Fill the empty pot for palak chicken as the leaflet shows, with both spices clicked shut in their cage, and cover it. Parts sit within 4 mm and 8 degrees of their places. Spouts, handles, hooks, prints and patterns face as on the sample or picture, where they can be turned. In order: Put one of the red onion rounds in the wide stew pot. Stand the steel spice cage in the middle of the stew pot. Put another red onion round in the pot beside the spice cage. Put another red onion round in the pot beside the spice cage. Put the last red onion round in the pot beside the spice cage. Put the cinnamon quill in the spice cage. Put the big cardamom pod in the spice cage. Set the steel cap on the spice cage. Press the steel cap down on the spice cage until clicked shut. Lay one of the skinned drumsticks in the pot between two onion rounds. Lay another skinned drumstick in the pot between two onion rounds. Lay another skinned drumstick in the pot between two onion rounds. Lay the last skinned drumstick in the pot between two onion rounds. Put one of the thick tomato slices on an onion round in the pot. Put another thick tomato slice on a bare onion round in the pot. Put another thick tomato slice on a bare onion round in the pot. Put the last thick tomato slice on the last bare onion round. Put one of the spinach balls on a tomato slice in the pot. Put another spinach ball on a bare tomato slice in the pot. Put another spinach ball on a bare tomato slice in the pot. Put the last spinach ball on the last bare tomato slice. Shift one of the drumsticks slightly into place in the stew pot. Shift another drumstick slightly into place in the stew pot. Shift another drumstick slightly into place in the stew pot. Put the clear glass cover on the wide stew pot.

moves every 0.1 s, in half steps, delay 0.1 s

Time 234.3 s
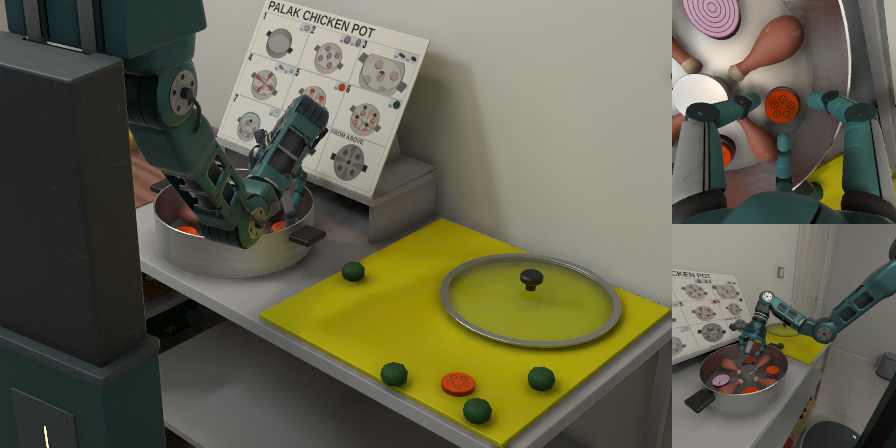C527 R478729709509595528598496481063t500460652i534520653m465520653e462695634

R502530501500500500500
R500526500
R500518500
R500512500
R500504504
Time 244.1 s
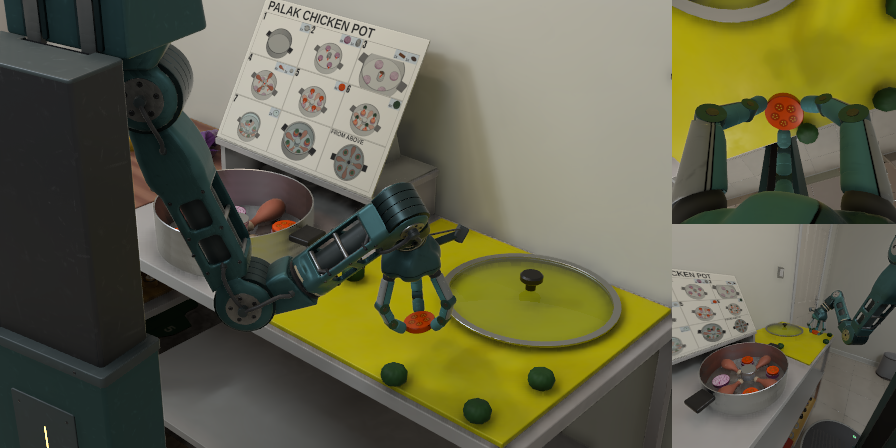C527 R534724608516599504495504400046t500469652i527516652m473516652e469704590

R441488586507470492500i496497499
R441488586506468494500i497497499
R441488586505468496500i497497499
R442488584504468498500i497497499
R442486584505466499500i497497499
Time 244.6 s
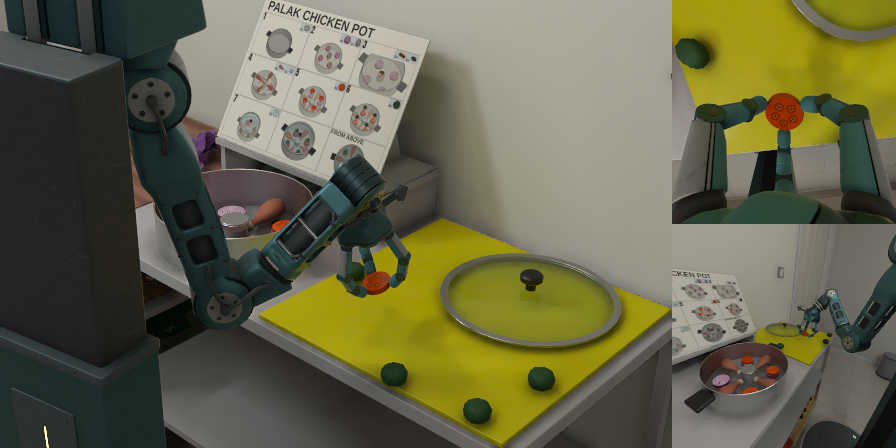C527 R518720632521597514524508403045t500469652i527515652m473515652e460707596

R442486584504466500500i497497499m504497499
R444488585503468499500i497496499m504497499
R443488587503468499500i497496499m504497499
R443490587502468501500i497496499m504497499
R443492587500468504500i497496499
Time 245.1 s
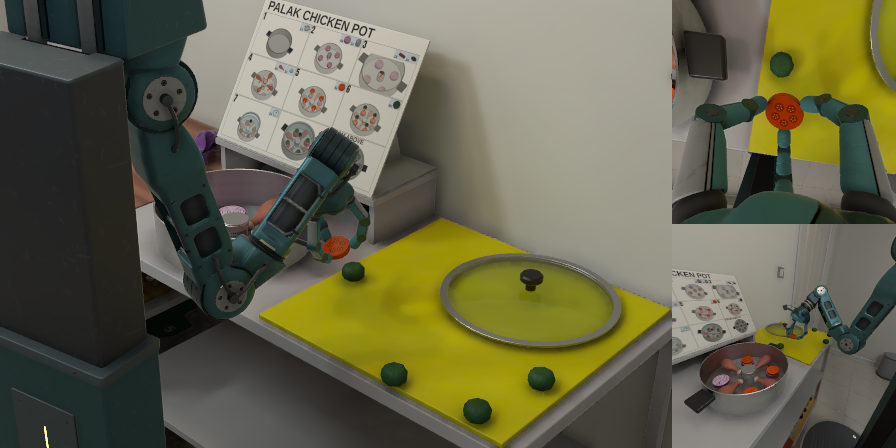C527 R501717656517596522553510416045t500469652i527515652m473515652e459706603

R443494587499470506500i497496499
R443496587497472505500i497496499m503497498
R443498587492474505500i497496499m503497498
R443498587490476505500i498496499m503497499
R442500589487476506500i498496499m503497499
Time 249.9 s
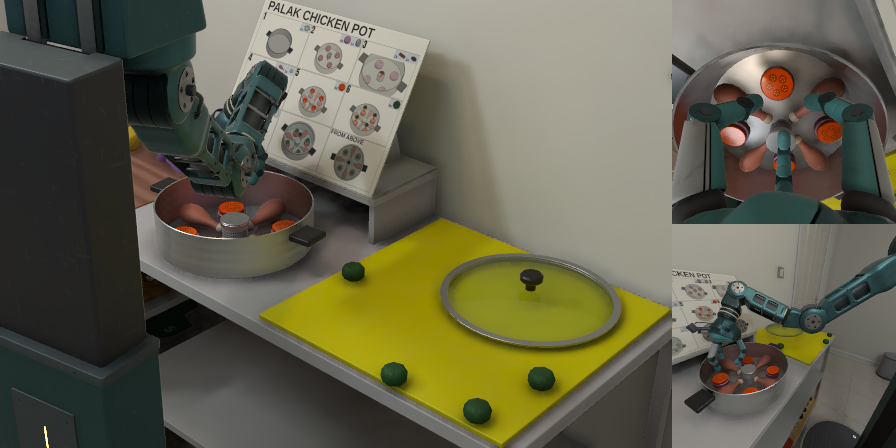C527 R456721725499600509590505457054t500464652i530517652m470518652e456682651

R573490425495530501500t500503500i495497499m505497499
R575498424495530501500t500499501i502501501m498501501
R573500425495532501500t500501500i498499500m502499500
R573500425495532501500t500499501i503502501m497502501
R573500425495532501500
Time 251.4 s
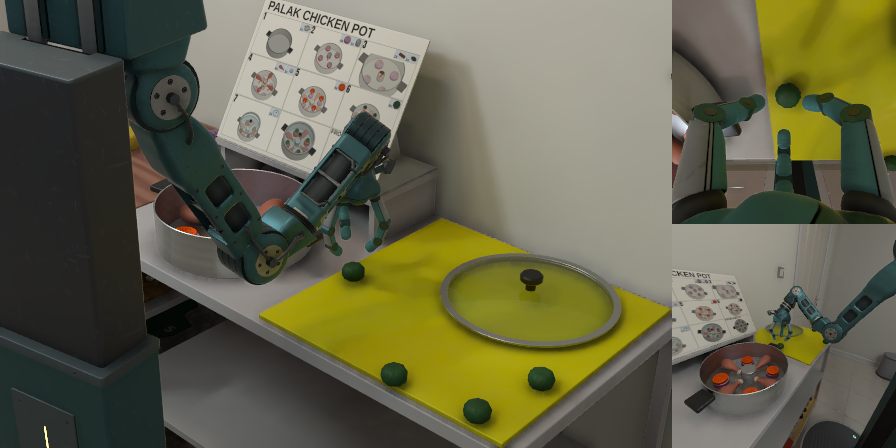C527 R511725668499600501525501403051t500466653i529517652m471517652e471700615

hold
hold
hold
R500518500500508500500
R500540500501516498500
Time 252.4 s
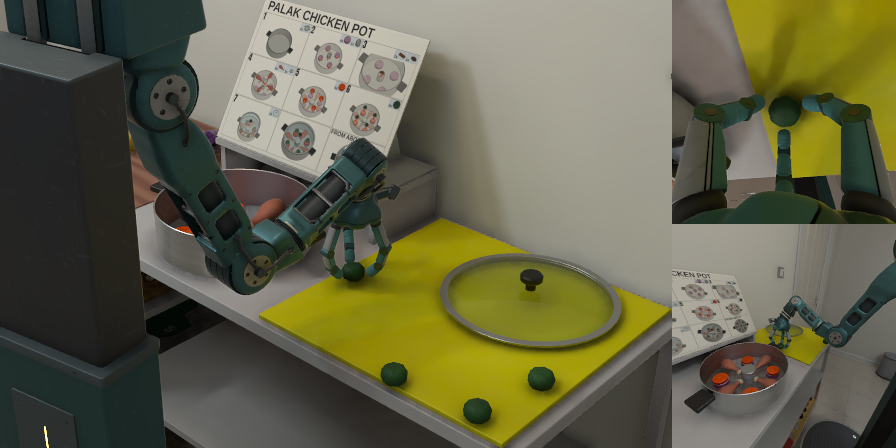C527 R511736668500600500515500401051t500466653i529517652m471517652e466702612

hold
hold
Rt500503500i498499500m502499500
Rt500509500i493496500m507496500
Rt500512500i490494500m510494500
Rt500508500i493496500m507496500
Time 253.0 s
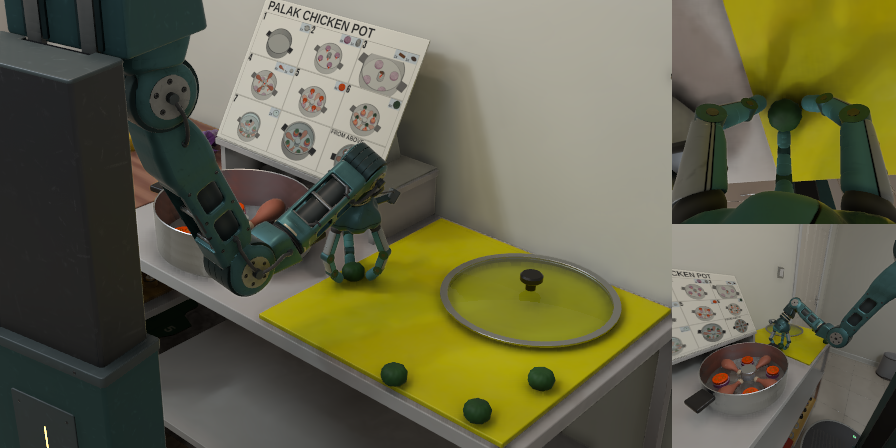C527 R511738668500600500515500401046t500469653i527516652m473516653e466703612

Rt500504498i496498498m505497498
Rt500506497i492495496m509495496
Rm508495496
Ri493496497
hold
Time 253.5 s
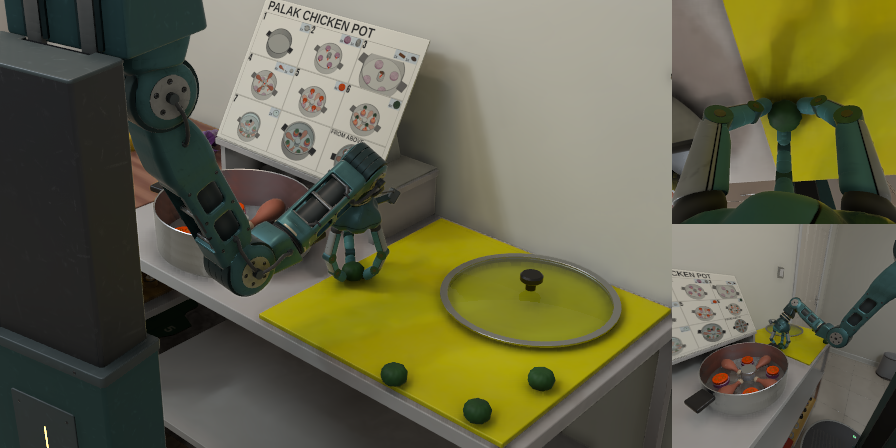C527 R511738668500600500515500401035t500475652i523513652m478513652e466703612

hold
R500484500
R497464501
R490442505
R475426510500498500500
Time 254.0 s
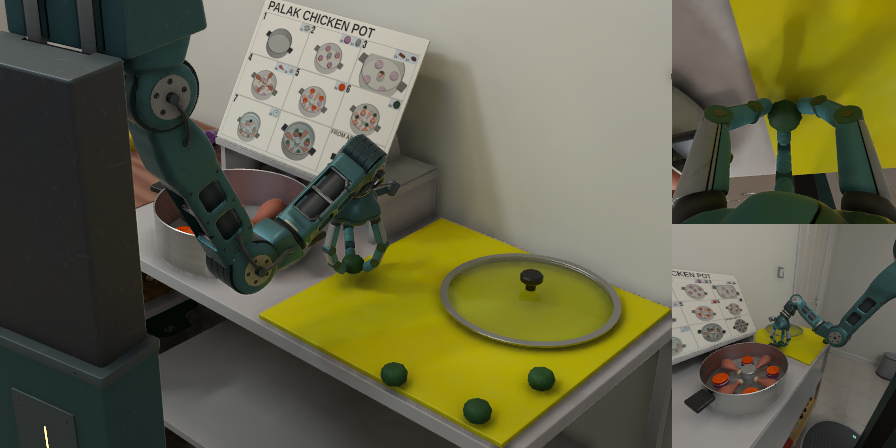C527 R511732668500600500515500401035t500475652i523513652m478513652e467702613

R452428522500492500500
R428444534500488500500
R414464541499484502500
R407480544499482502500
R405488545500480500500
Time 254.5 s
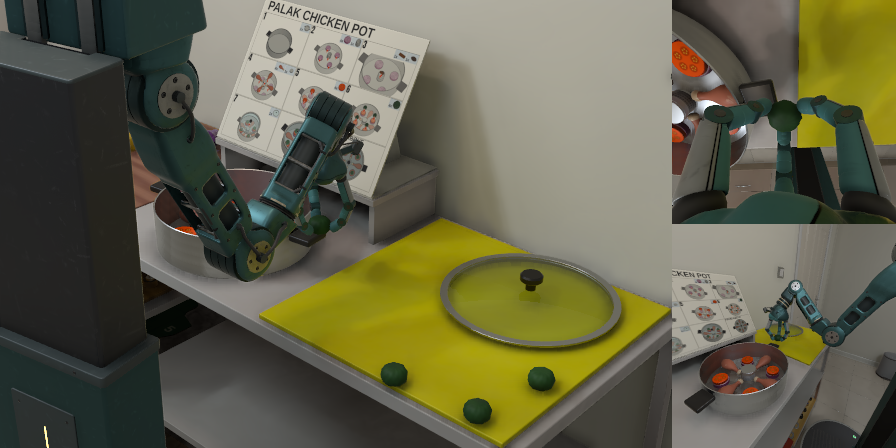C527 R494717677500600500525500403035t500475652i523513652m478513652e465701619

R406490543500480500500
R406492543499480502500
R406494543499482502500
R406498543502482501500
R407498544502480501500
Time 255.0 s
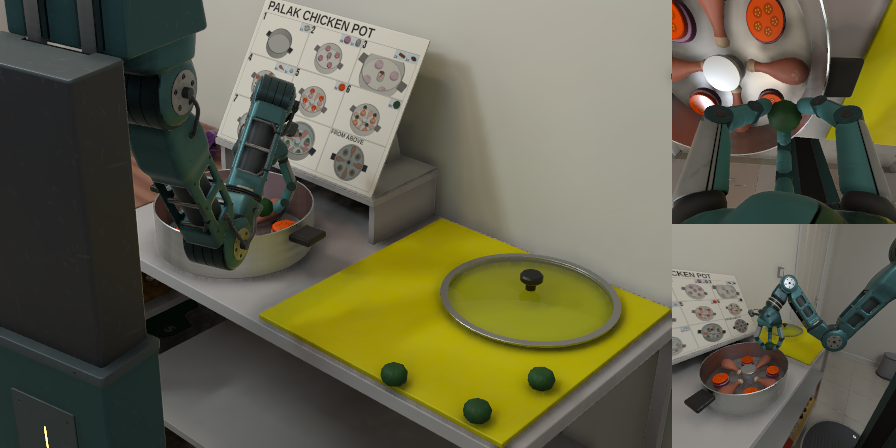C527 R467715689501600499543499410035t500475652i523513652m478513652e456700626

R405498545502482501500
R405500545502482501500
R409500543500482500500
R412500540499484502500
R432500531501488503500
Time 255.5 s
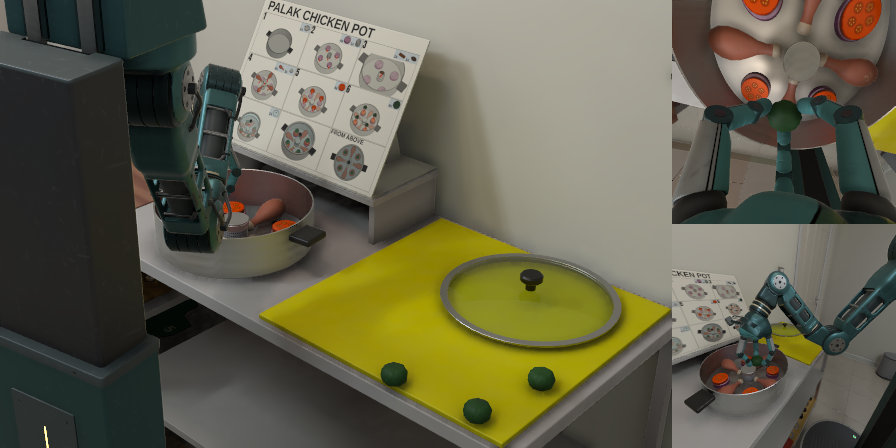C527 R441715701501600499558499419035t500475652i523513652m478513652e446698634

R455500520502492501500
R479498511502496501500
hold
hold
hold
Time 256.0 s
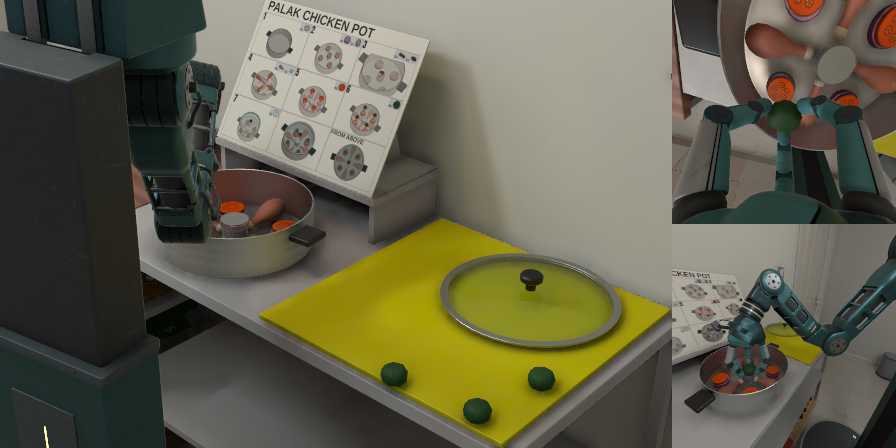C527 R433715705500600500562500422035t500475652i523513652m478513652e442696638

R500500500
hold
hold
R498516499
R496536500500498500500
R494556499
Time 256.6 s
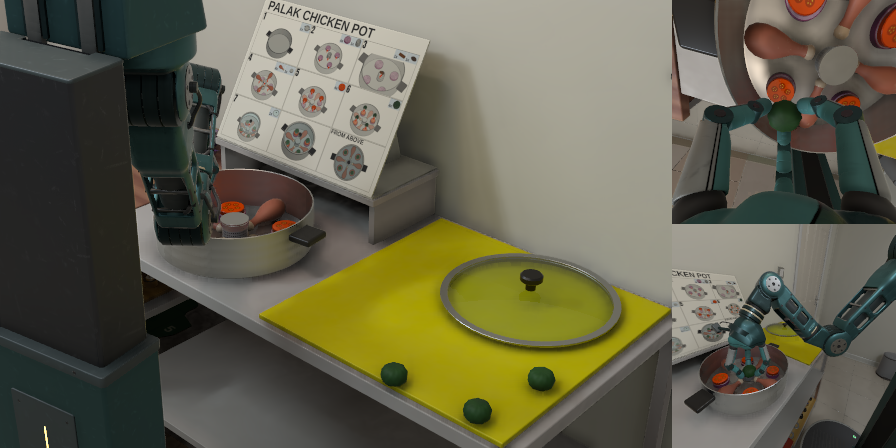C527 R433718705500600500562500422035t500475652i523513652m478513652e442696637

R492564498
R494556499
R496540500
R496526500
R498518499t500504498i496496498m505497498
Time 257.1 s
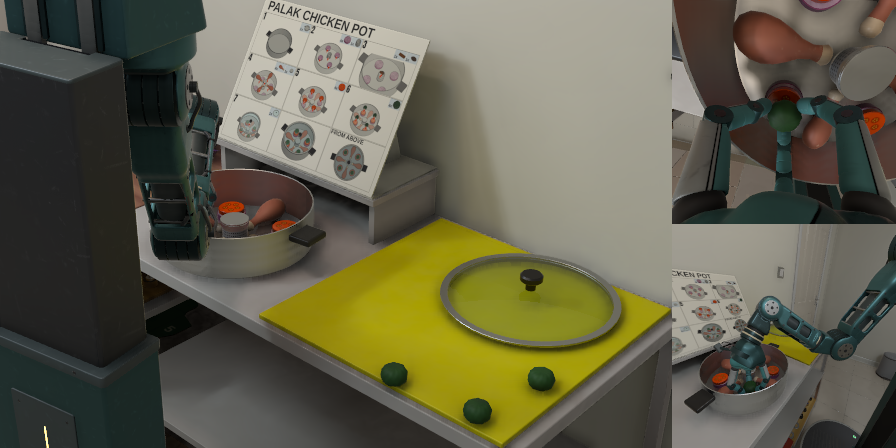C527 R431731705500600500563500422035t500475652i523513652m478513652e441700631

R500510500t500501499i498499499m502499499
Rt500499500i501500500m499500500
Rt500499500i501501500
Rt500498500i502501500m499501500
Rt500497500i502501500m498501500
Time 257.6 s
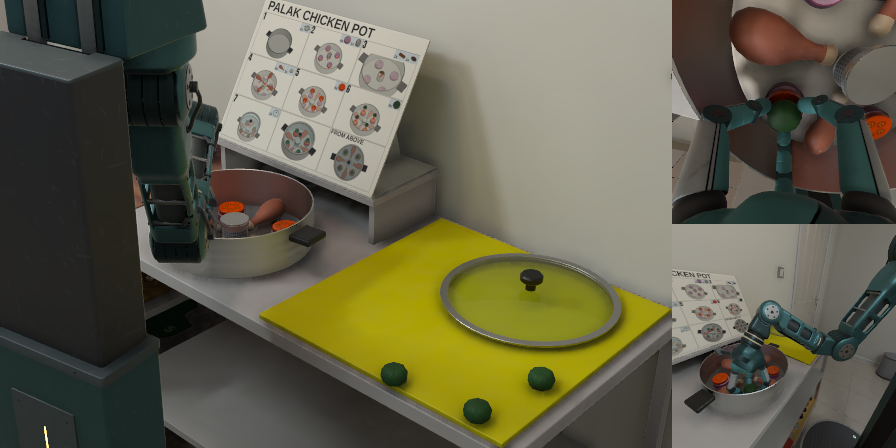C527 R431733704500600500563500422038t500473652i524514652m476514652e441700630

Rt500497500i503501500m497502500
Rt500497500
hold
hold
Rt500499500
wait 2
R503482499
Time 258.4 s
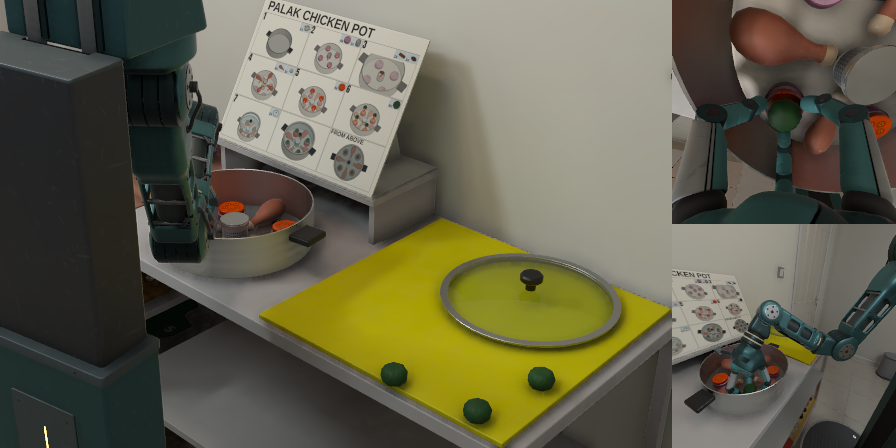C527 R431733704500600500563500422046t500469652i527516652m473516653e441700630

R507462500500502500500
R520438498500506500500
R537424492498510499500t500498500i502501500m498501500
R564432487498516499500
R589452481498522499500t500498500m498501500
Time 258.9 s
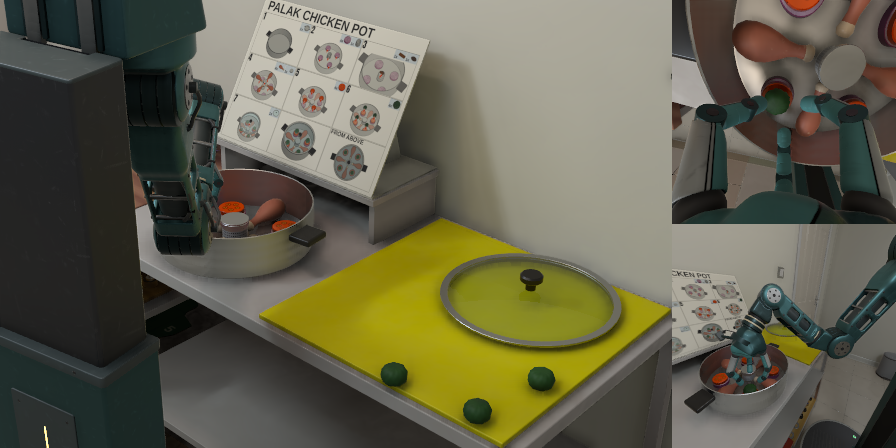C527 R435721704500600500559500420047t500468652i527516652m473516653e442698634

R602474475498526499500
R606492471499528497500
R606500468499528497500
R602500466499528497500
R601502461498528496500
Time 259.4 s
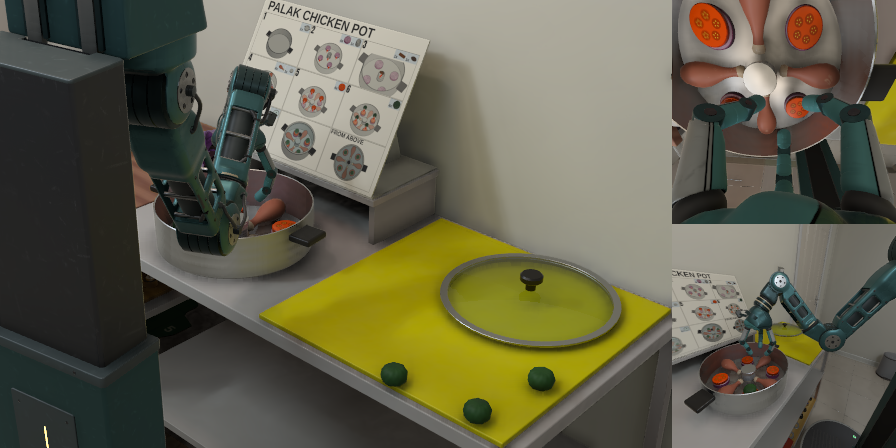C527 R462714697501600499538499408050t500466652i529517652m471517653e453698632

R600504455497530498500
R595504448499530497500
R591504438499528497500
R585504430499528497500
R579506424499530497500
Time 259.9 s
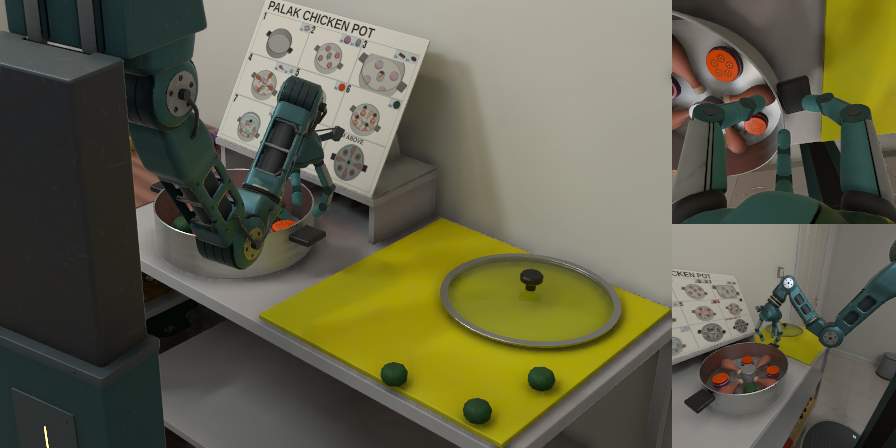C527 R489715683502600498511498401051t500466652i529517652m471517653e462699625

R570508419498530496500
R565508413498530496500
R554510407499530497500
R548510403499530497500
R540512400498530496500
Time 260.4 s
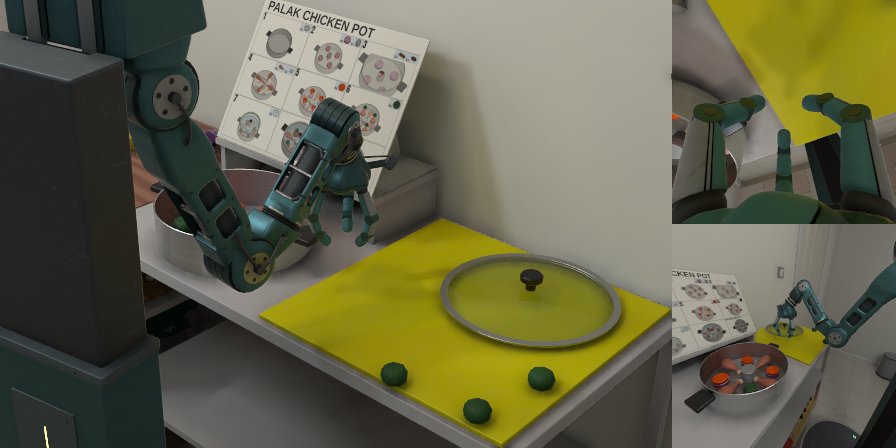C527 R509717660503600497482498402051t500466652i529517652m471517653e465703612

R532512398498530496500
R527512395500532496500
R523512392500534496500
R520512393499534497500
R522512394499534497500
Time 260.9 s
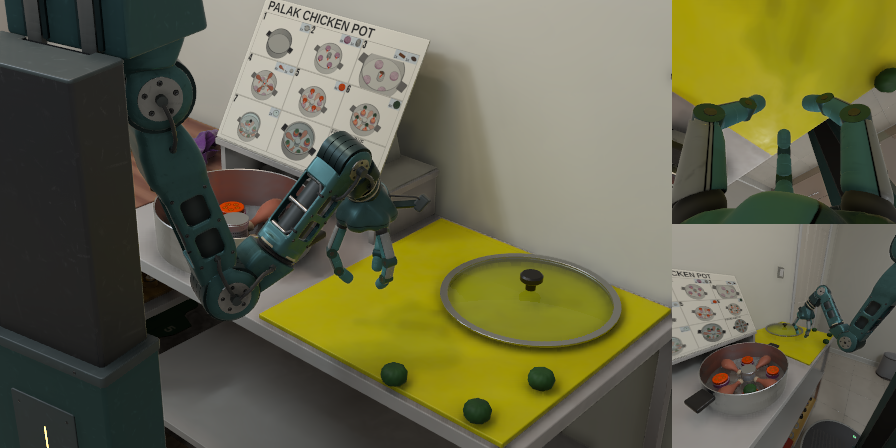C527 R517720634505600497456499410051t500466652i529517652m471517653e460707599

R522512394499536497500
R519512395499536497500
R519512395499536497500
R519512399499534497500
R517508422499528497500
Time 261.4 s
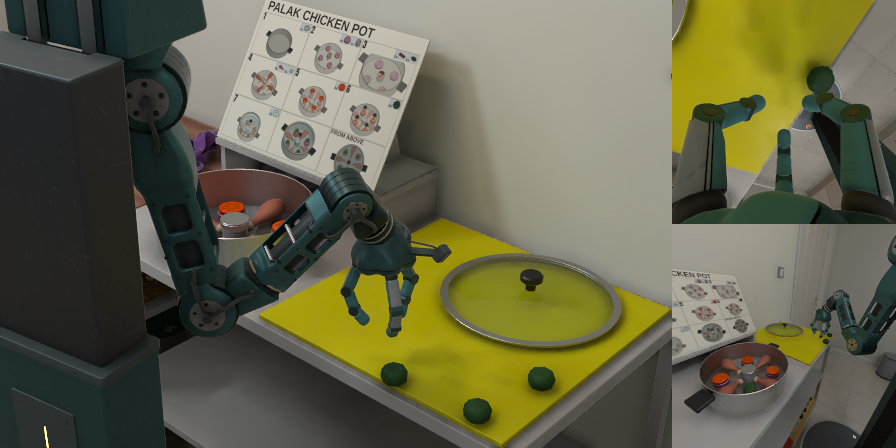C527 R523724601506600496426501432051t500466652i529517652m471517653e456708591

R511506448499518497500
R506504475498508499500
hold
R500498500
hold
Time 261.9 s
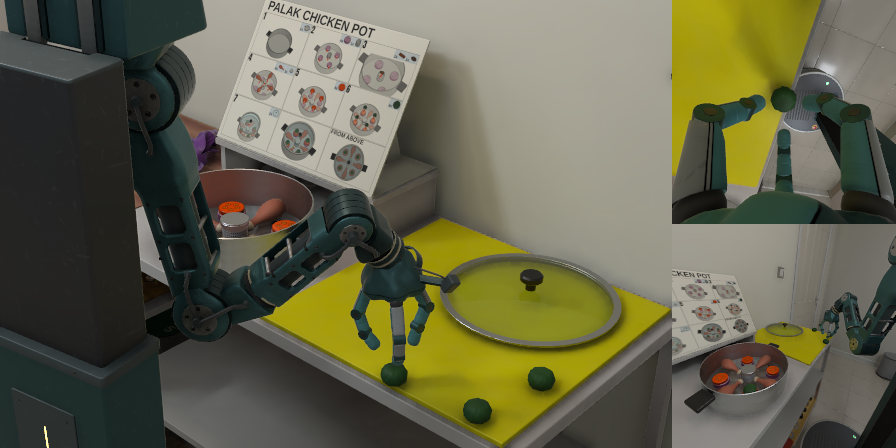C527 R526725589506600495417502444051t500466652i529517652m471517653e455708589

hold
hold
R500522500
R500542500
R500548500
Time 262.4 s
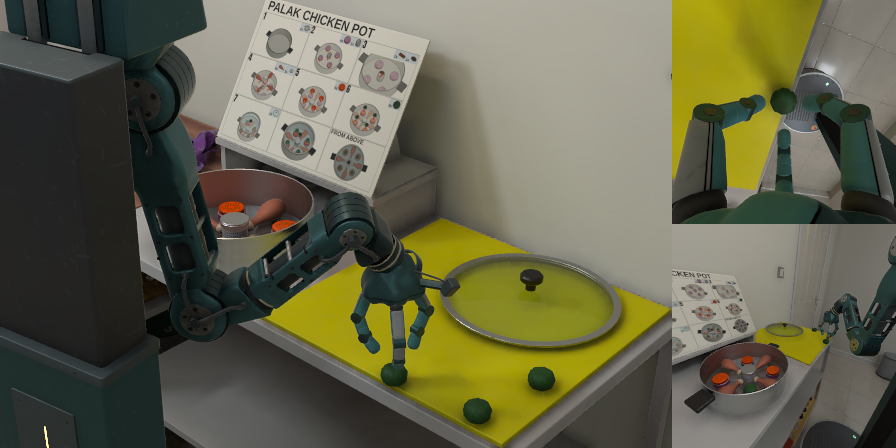C527 R526728589506600494417502444051t500466652i529517652m471517653e454708589

R500544500
R498534499
R498522499
R500510500
hold
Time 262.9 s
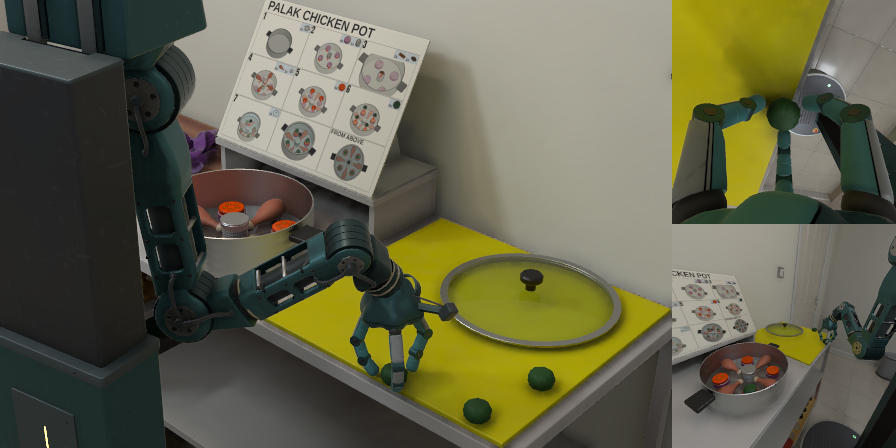C527 R526737588506600494417502444051t500466652i529517652m471517653e449709590

hold
Rt500502500i498499500m503498500
Rt500508500i493496500m508496500
Rt500511500i490494500m511494500
Ri493496500m504498499
Rt500502499i497498499m504497498
R500502500t500505497i493496496m509495495
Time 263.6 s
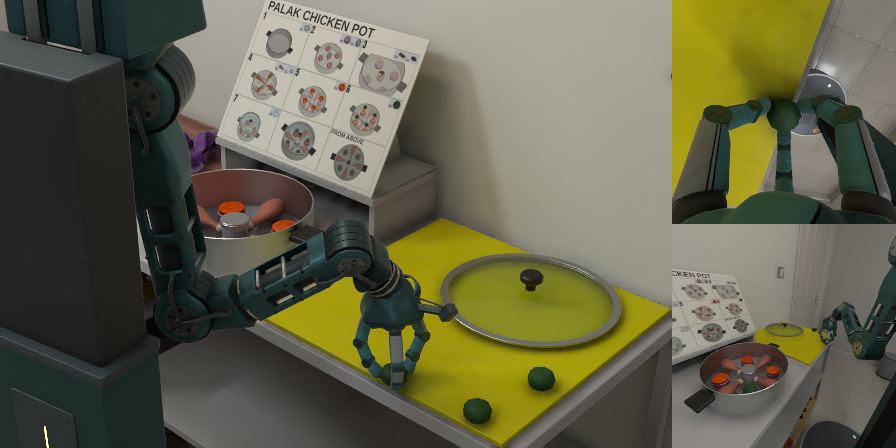C527 R526737588506600494417502444036t500474653i523513653m477513653e448709590

Rt500503498i494497497m507496497
Ri496498498m505497498
hold
hold
R499482502i495497498
R499464506
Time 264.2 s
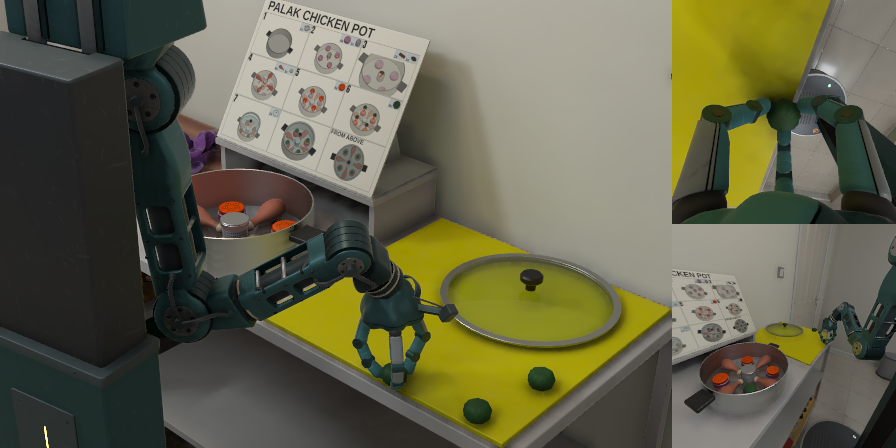C527 R526738588506600494417502444036t500474652i523513652m478513652e448709590

R491448527500494500500m505497498
R479440553498486499500
R469452577498480499500t500504498i494497498m506497498
R463470592500474500500t500505498i493496497m507496497
R459480599502470501500
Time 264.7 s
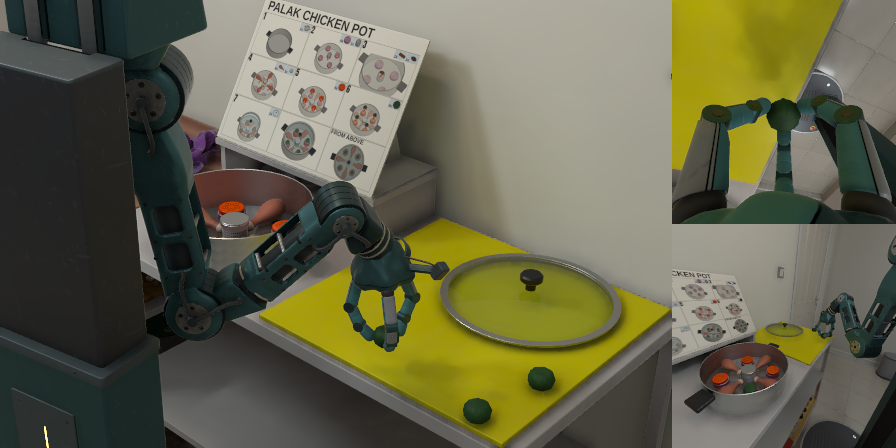C527 R522725599508600494423502436036t500474652i523513652m478513652e451709591

R460482600500468500500
R460484600500468500500m507496498
R462484601502470501500
R460484600500468500500
R460484600501466498500
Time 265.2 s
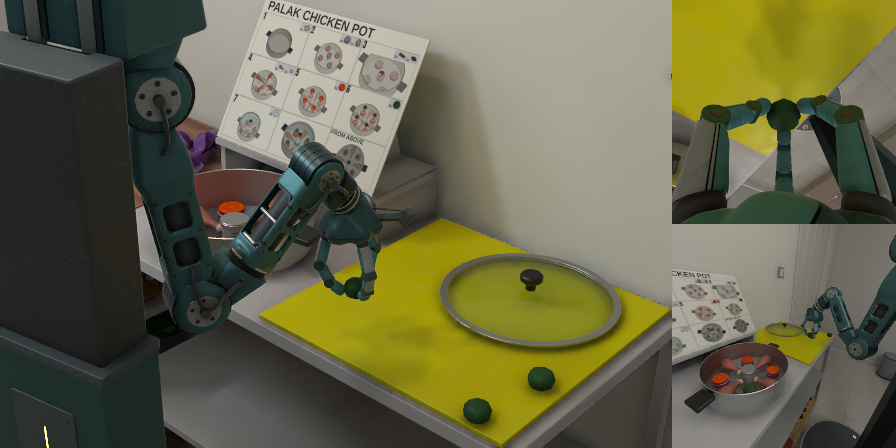C527 R510720627510599496444502417035t500474652i523513652m478513652e451709596

R461484603501466498500
R461486603500466500500
R460490600500466500500
R460492600500468500500
R461494603501470498500
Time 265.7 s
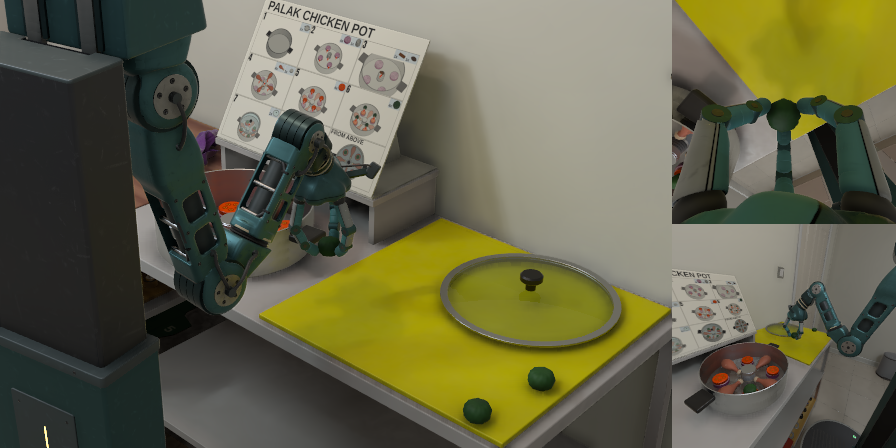C527 R499716655512599498474501403035t500474652i523513652m478513652e455707606

R461496603501472498500
R459498602501476498500
R461498603501480498500
R462498601501488498500
R460500600
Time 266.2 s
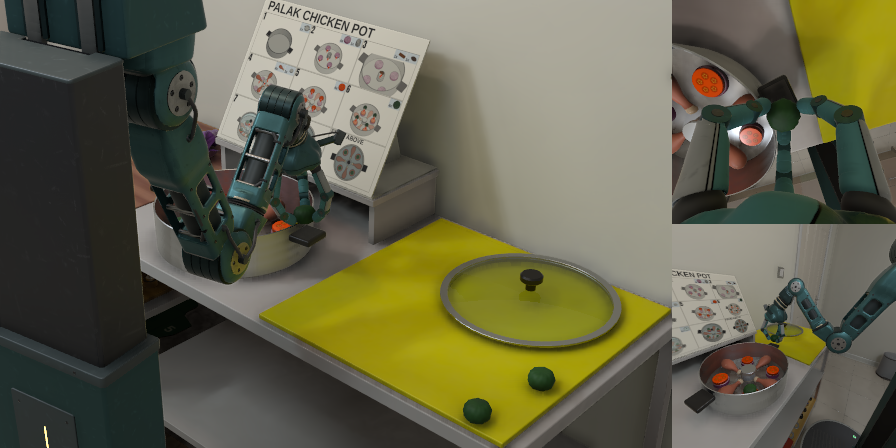C527 R488715683514599500498501400035t500474652i523513652m478513652e456702622

R460500600504500498500
R463500595504502498500
R471500574
R482500550503502499500
R493498524
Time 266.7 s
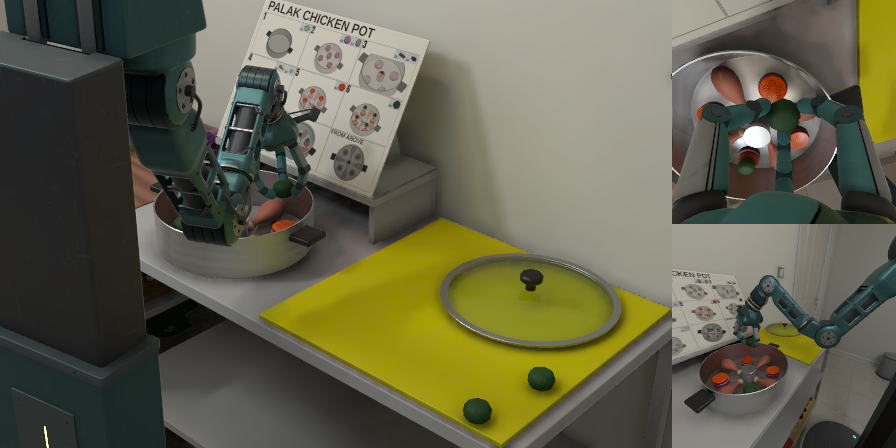C527 R479715707516599501499501400035t500474652i523513652m478513652e453695637

R499498506
hold
hold
R501500498502500501500
hold
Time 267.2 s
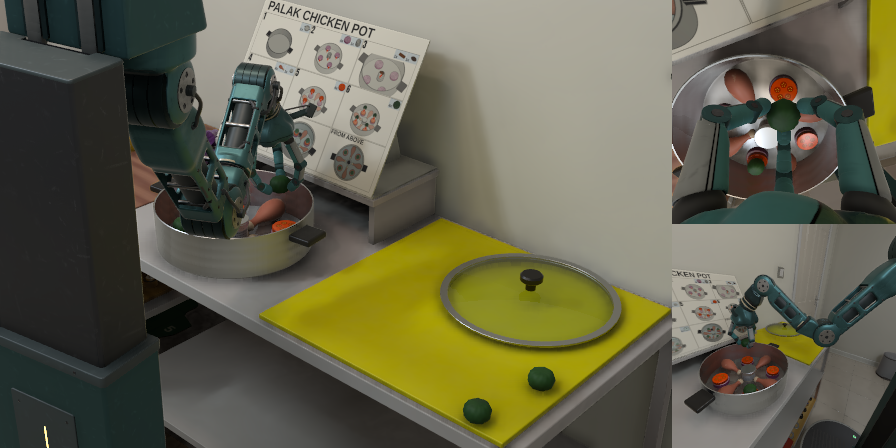C527 R477715711516599502499502400035t500474652i523513652m478513652e453694639

hold
R500500500
R500504500
R502518501
R504534500500502500500
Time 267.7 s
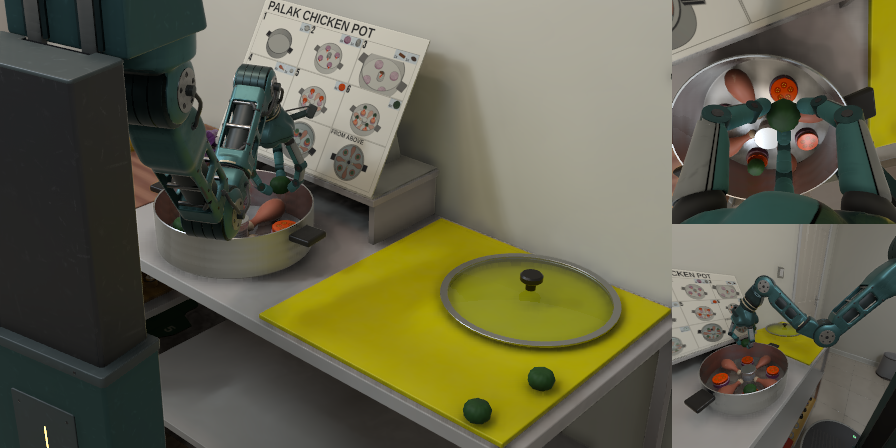C527 R477716712515599503499503400035t500474652i523513652m478513652e453694638

R507554500
R507564500
R505556499
R504540500
R504526500
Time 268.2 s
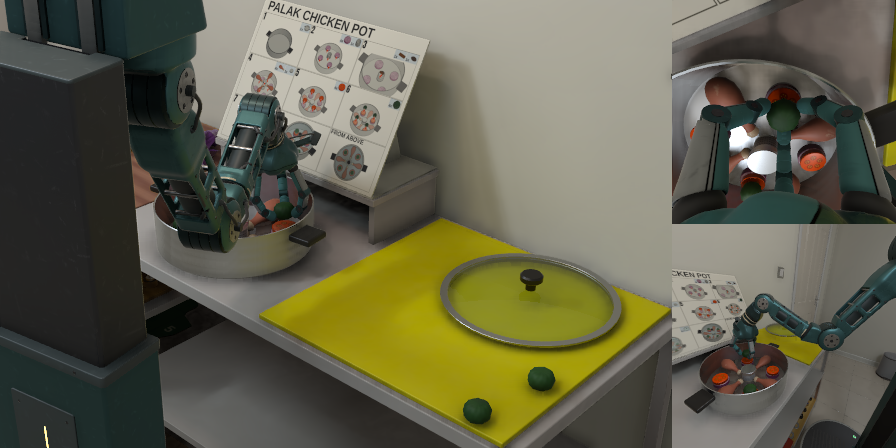C527 R479730711515599502498503400035t500474652i523513652m478513652e452697634

R503518499t500503499i496497498m505496498
R500510500t500501500i499499500m502499500
Rt500499500i501500500m499500500
Rt500499500m499501500
Rt500498500i501501500m498501500
